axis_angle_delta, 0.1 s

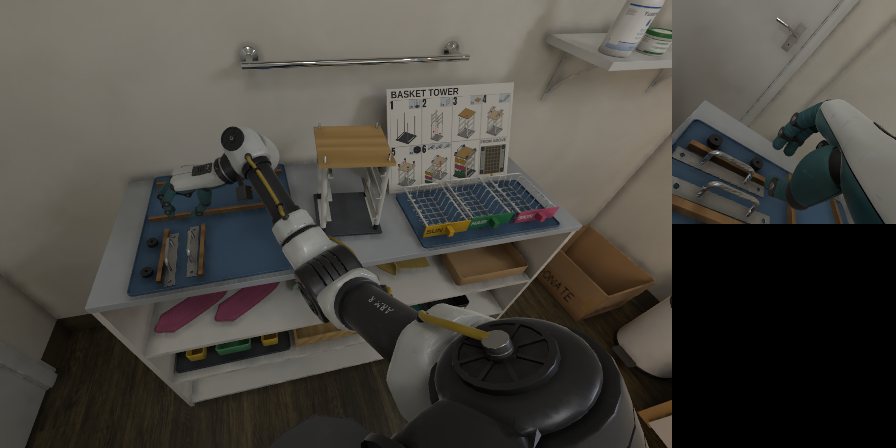R 669 -167 133, 25 37 -89, 47 76 45, 28, tips 15 25 125, 24 68 126, 7 69 125, -10 40 66, -22 39 60. Base. Head -43 43. Camera 86 -60 626, 49 -50 -72, -68 -73 4

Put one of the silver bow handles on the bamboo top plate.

position: -0.1 -0.1 -0.3; rotation: 0.20 0.98 0.00 0.2; gripper: 2.9; thumb: 0.0 0.0 0.0; index: 0.0 0.1 -0.1; ring: 0.0 0.0 0.0; little: 0.1 0.0 -0.1
base: 0.0 0.0 0.0
head: 0.1 -0.1
